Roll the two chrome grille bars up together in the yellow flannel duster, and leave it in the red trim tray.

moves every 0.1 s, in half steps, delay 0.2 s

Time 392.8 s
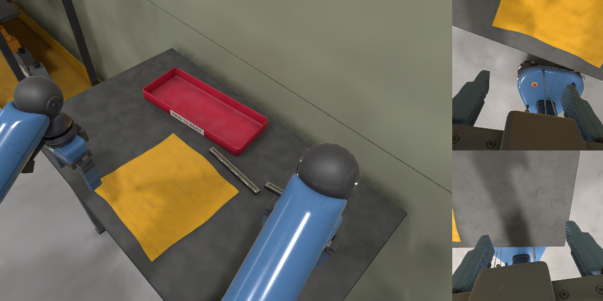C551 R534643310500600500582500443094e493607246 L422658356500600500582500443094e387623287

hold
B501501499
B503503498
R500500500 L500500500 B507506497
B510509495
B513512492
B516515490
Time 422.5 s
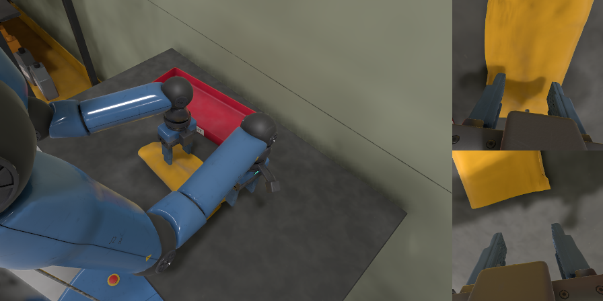C551 R516683356492600494573510568060e469627299 L470689390496600497427495431070e396630369

R523482434508498491500 L500500474502500496500
R516488455505500494500
R509494478
L500500500
R500500500
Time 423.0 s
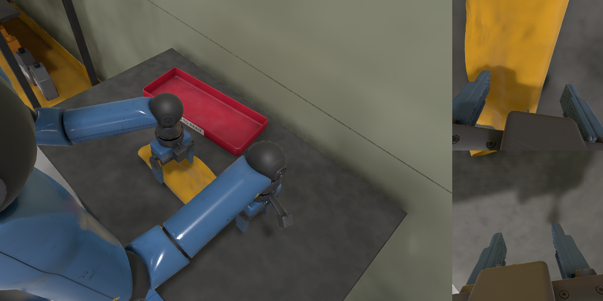C551 R521679341500600500573500568060e463630288 L470689383500600500427500431092e392630367

hold
L500504500
L499522498
L499540498
L500546500
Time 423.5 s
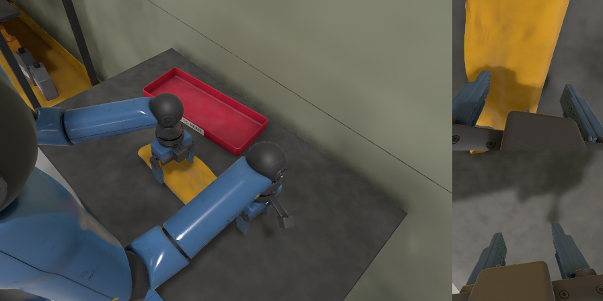C551 R522679341500600500573500568060e462630288 L470690383500600500427500431092e392630367

L500546500
L500542500
L500536500
L500520500
hold
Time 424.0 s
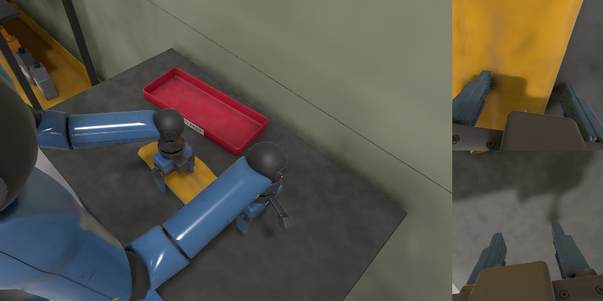C551 R522679341500600500573500568060e462630288 L470703383500600500427500431092e393630368

L497506500498500501460
L497504500498500501460
L497504500500500503460
hold
L496504498498500501460
L496504498498500501460
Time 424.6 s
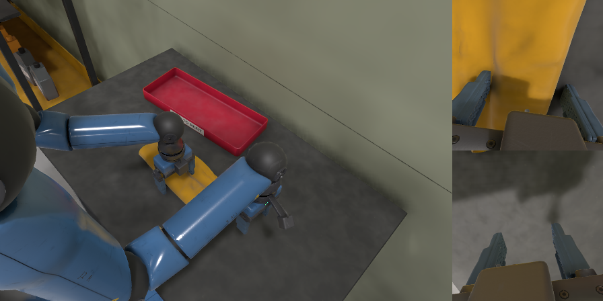C551 R522679341500600500573500568060e462630288 L471704383501600501427501431078e393630368

L496504498497500502490
L496504498497500502490
L497506500500500503490
L497506500501500502490
L497506500500500500490
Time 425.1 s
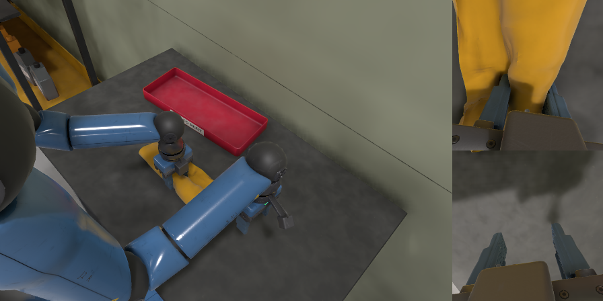C551 R522679341500600500573500568060e462630288 L470704383500600500427500431042e393630368

hold
hold
hold
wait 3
L497496500
L497488500
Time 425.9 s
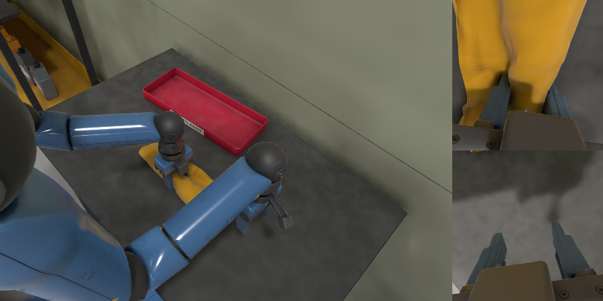C551 R522679341500600500573500568060e462630288 L470704383500600500427500431042e393630368

L501482502
L500480500500500500490
L502478499500500500490
L502480499500500500490
L500484500
